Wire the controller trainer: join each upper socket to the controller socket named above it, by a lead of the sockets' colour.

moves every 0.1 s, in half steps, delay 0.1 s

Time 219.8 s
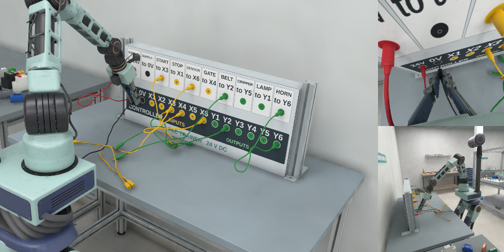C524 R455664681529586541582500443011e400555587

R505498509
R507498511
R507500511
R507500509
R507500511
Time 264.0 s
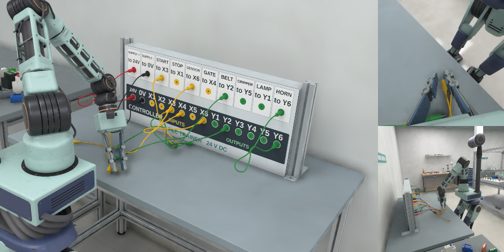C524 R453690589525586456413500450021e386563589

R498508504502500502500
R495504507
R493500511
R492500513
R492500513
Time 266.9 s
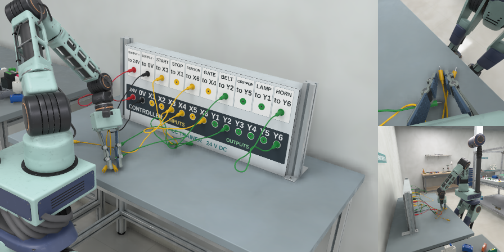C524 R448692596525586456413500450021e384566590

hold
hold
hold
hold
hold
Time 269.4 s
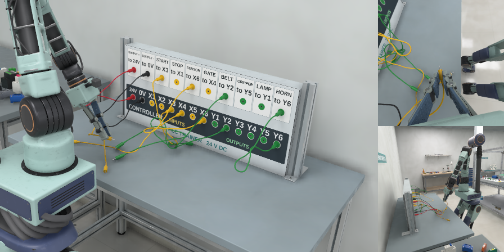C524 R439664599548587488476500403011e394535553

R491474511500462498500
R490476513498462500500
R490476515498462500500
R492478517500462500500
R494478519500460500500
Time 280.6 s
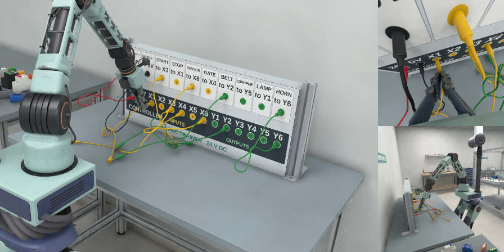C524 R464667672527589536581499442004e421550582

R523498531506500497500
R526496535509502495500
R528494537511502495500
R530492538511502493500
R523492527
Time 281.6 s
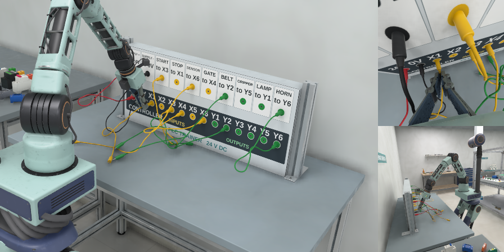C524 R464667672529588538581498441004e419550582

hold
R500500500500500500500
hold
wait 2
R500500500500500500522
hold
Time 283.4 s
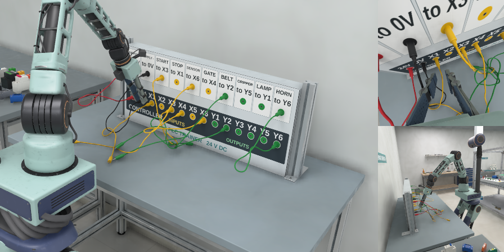C524 R461656667532589533573499432028e414544576

R477498471493538507500
R477500471493538507500
R477500471493538509500
R477502471495536509500
R479502473497536508500
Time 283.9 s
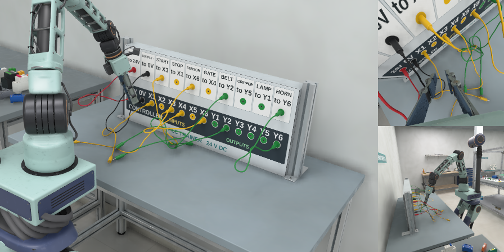C524 R454654659534593516546499411028e407545576

R477502471497536506500
R477502471498538504500
R477502471498538504500
R477500471500538504500
R477500469500538502500
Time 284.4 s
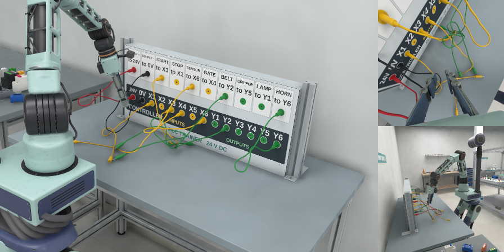C524 R448655652532595503513499401028e402546576

R477498469500538502500
R479498469500538502500
R477498469500538502500
R479500469500536502500
R479500469500536502500
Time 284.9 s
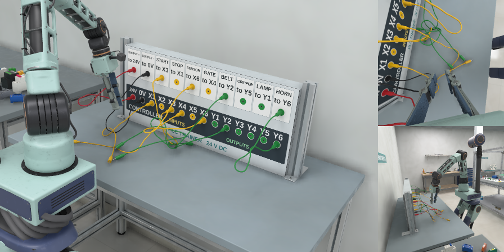C524 R442655643529595493477500403028e398545575

R482500468500538502500
R482502468500538502500
R484504468500536502500
R486506466502538502500
R488510464502538502500
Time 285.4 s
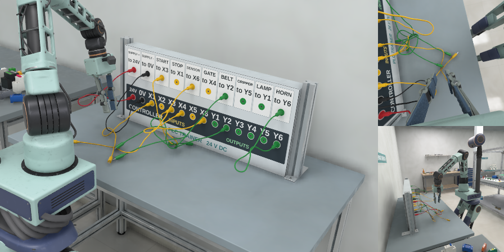C524 R437655635523596484445500416028e396545573

R492514465500538502500
R494516465498538500500
R498518468498536500500
R502522468498538498500
R505524470496538498500
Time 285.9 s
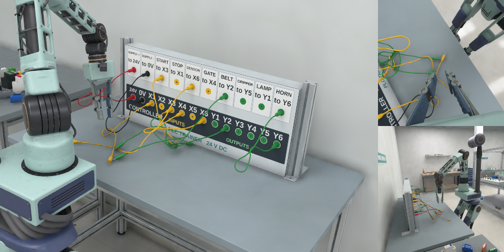C524 R435659625516596478420500440028e395544572

R505526472494538497500
R511526475494538497500
R513528475494538497500
R515528478494536499500
R516530480494536499500
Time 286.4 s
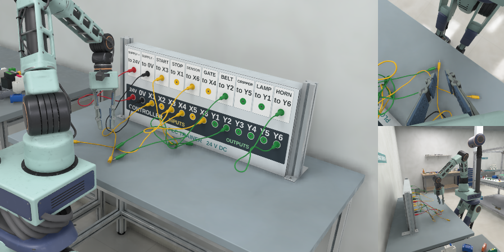C524 R437666618509595469404500473028e394549577

R520536480494536499500
R520544480496532500500
R518558480498524500500
R512562481498514500500
R506550487
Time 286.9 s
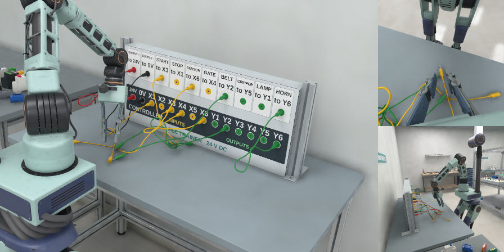C524 R442677612499593464400500503028e398556586

R501530494
R498514498
hold
hold
hold
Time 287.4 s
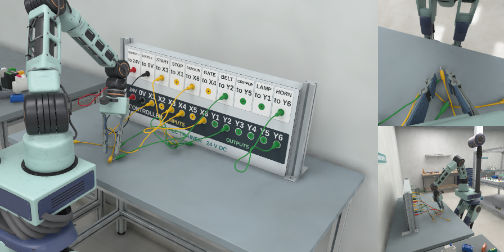C524 R443685610498593464400500505028e399560590

R500500496
R499500492
R498502486
R498506484
R498516486
R497526490
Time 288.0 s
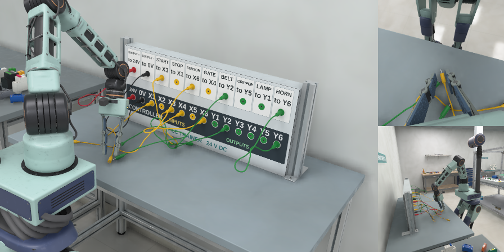C524 R443686608498593464400500505028e399559589

R499528492
R500522498
R500514502504500498500
R502508504506500499500
R501502506
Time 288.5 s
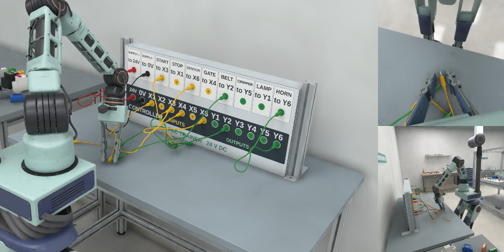C524 R442692606498593464400500505028e399561592

R501500508
R499500510
R501500510
R501500512
R501500510
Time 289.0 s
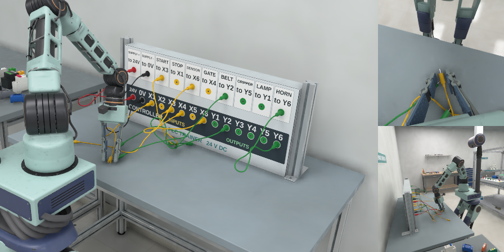C524 R443692608499594466400500505028e399562592

R499500510
R501500510
R501502512
R501502512
hold
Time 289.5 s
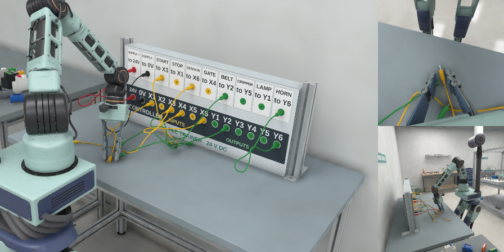C524 R443692611499594466400500505028e399563593

R500502500
hold
hold
hold
hold
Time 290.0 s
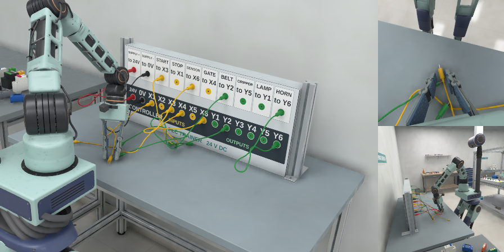C524 R443692612499594466400500505028e399563593

hold
hold
R500502498500500500472
hold
hold
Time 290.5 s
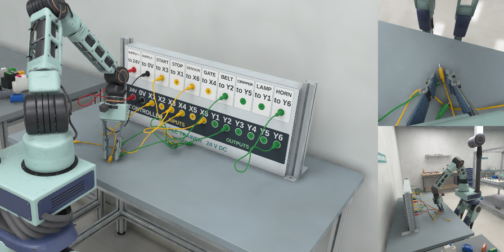C524 R443692612499594466400501505023e399563593

hold
hold
hold
hold
hold
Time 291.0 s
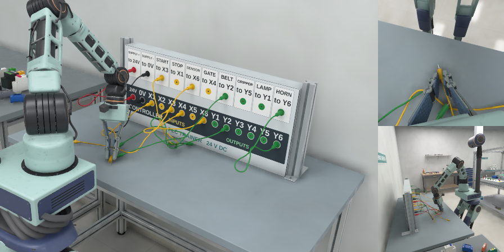C524 R443692612499594466400500505011e399563593

R500488500
R500466500
R504446502500492500500
R507436505502480500500
R509438509504470500500
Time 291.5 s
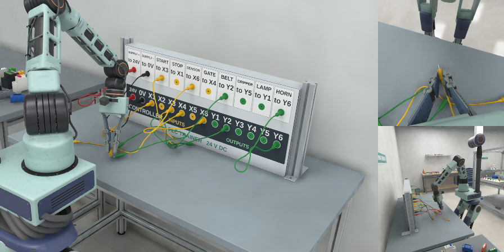C524 R443684612500594467400500500011e399559590

R509450509504464500500
R511460509502462500500
R511464509502462500500
R513466510504462500500
R513466508504464502500
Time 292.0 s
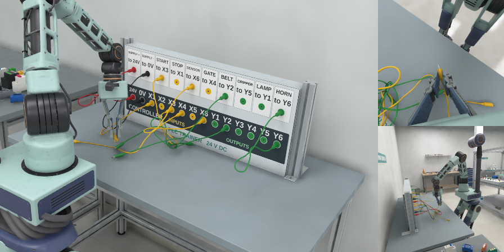C524 R446671615510595472406500467011e398550580

R515466510504464502500
R515468510502462500500
R515468510500462500500
R517468512500462500500
R521470512500464500500
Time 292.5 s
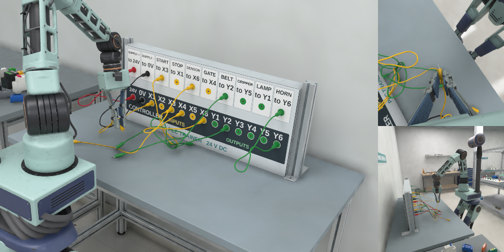C524 R450662618518596479423500436011e400543572

R521470512500462500500
R521470512500462500500
R521470512500462500500
R523472513500464500500
R523472513500462500500
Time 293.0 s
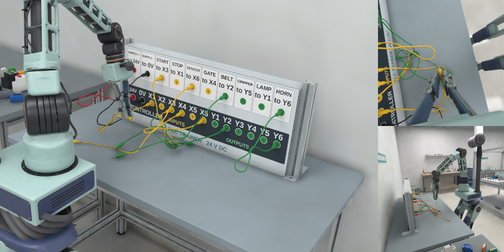C524 R456654621524596486450500414011e404539566

R523472513500462500500
R522474515502464500500
R522474515502464500500
R524474515500462500500
R524474517500462500500
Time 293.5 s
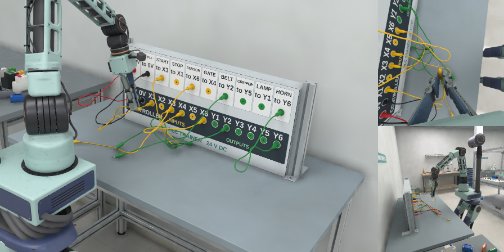C524 R462646625527596495483500402011e409535560

R522476519500464500500
R524476519500462500500
R524478521500462498500
R526480521502462498500
R524482523502462498500
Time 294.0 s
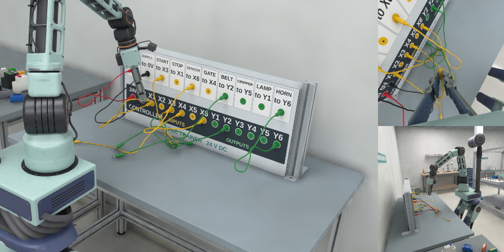C524 R468640630528596505518500402011e413534556

R526484523502462498500
R523486525500462496500
R525488527502462496500
R523490529502464496500
R525492527502464496500
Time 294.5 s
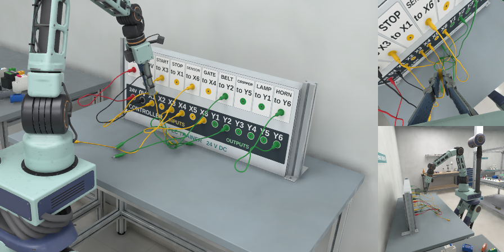C524 R475636636526595515551500414011e417533555

R525494529504462496500
R527496531504462496500
R530496536504462496500
R533498544502468498500
R540498553502478498500
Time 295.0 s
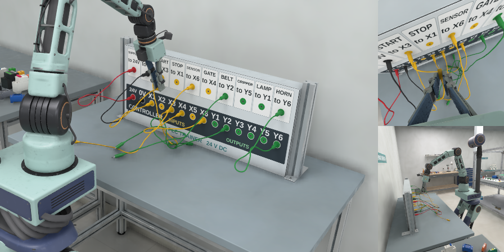C524 R482635645522594526577500436011e422534558

R538500553502488498500
R527500541
R515498524
R507498509
R502500502
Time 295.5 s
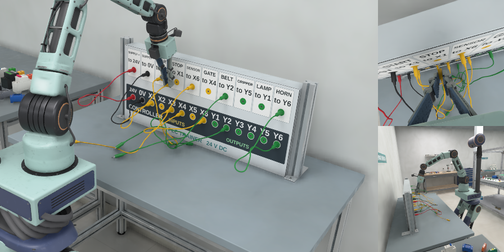C524 R490635656521594528582500442011e428540567

hold
R500500500
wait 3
R502500502
R506500505
R507500505
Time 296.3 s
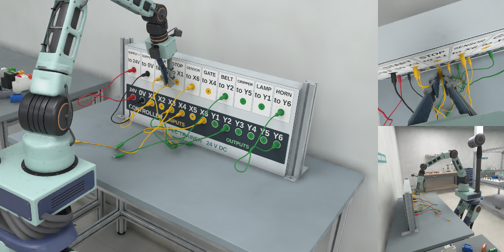C524 R490635656521593529582500442011e429540567

R507500507
R507500509
R507500511500498500500
R507500509
R507500509500500500500
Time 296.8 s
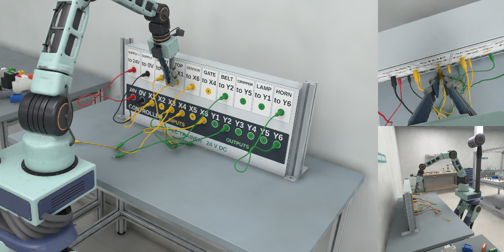C524 R492635658520594529582500443011e430541569

R507498511
R509498513
R509498511
hold
hold
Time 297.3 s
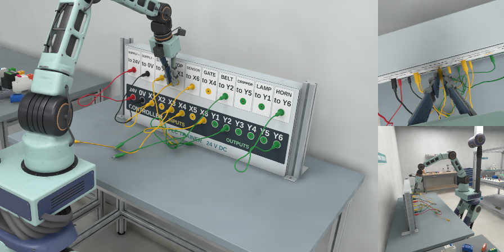C524 R493635659520594528582500443011e431543571

R507498509
R511498513
R514498518
R518498522
R519500526
R521500529
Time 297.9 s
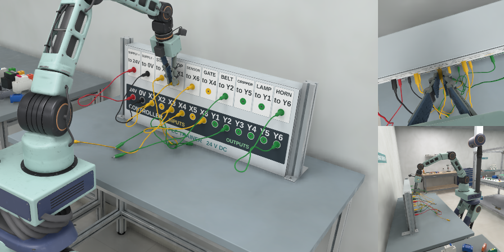C524 R493635660519595527582500443011e432544573

R521498529
R524498533504500496500
R526498535
R528496537
R525496531509500495500
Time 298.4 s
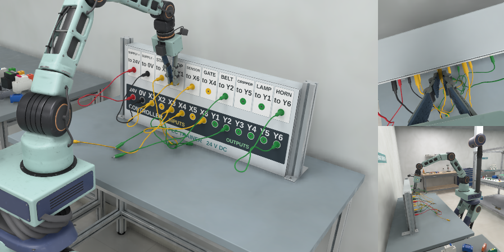C524 R494635661517596524582499443011e434546575

R512496515
R504496502509502495500
R504496502
hold
R506494503502500498500
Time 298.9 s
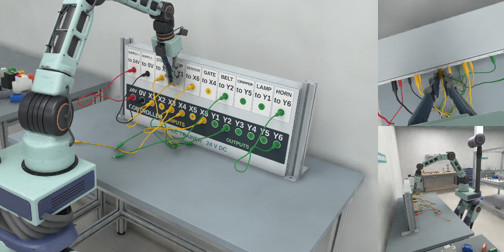C524 R494635661518595526582500443011e433544573

hold
R500500500500500500500
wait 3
R500500500500500500516
hold
hold
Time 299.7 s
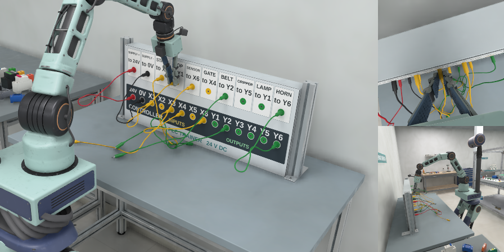C524 R494635661518595526582500443018e433544573

hold
R498496498
R495478487502500498500
R491456473504498496500
R484440450504496496500
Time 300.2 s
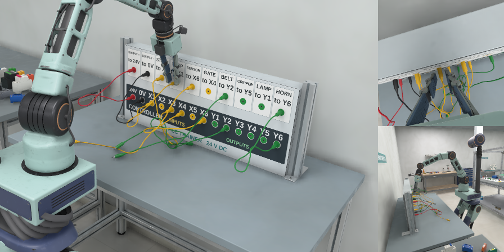C524 R493632659519594527582500443027e432543571

R480440429502492496500
R486450412504486498500
R499464401504482498500
R514482395506476497500
R521496400508470497500
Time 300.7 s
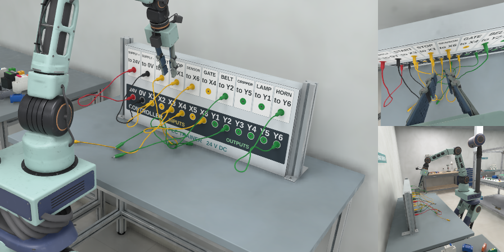C524 R491619637518592534588500453027e426532549

R525510404508466497500
R526520414511466495500
R524530428513464495500
R523538438514464498500
R518544452514464498500
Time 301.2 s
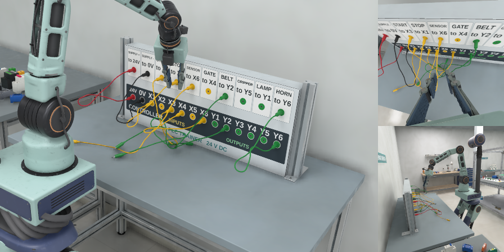C524 R497623614509587548598500483027e425528533

R514550461514464498500
R509556471514466500500
R509564477516466500500
R504574486516464500500
R498584496516464502500
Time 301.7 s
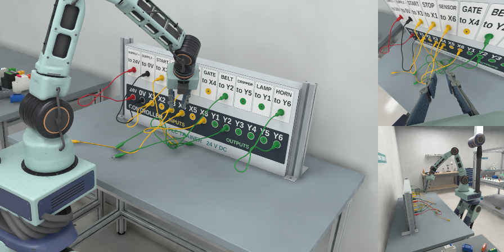C524 R500639605491579561599500515027e436531539

R495596509514468504500
R490598519514472504500
R487588525510480501500e571556546
R489572525506486501500
R490552521504492500500
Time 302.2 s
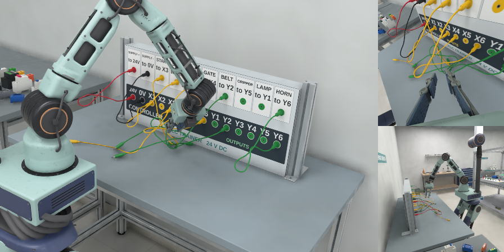C524 R498663609472571565592500539027e460545552

R494532513502496500500
R497514506
R498506504
hold
hold
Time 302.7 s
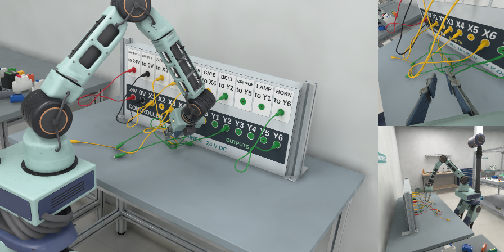C524 R497670612470570565591500542027e465550556

R500500500500500500529
R495504507
R490510515
R483516526502500500500
R480522534
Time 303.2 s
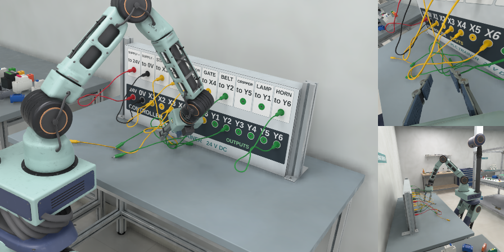C524 R495671614470570565591500542056e465551557

R478524538502500502500
R479522540
R484522534502502500500
R485518528
R490516517502500500500
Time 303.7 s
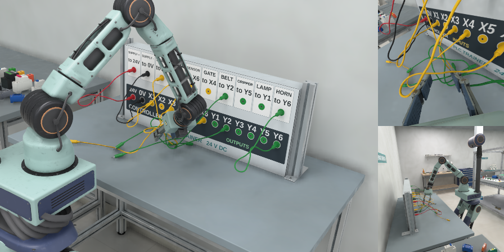C524 R490677624469568566591500542056e467554562

R495510511
R497504506
R498502502
hold
hold
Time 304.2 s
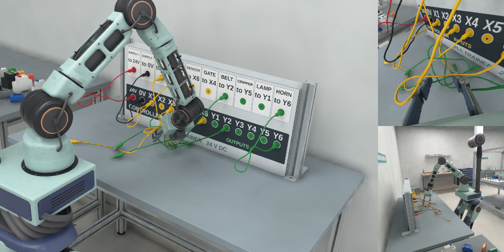C524 R489679626469568567591500542056e468556563

hold
hold
R500502502500500500460
R498504504500500500460
R498504504500500500460
R498502504500500500460
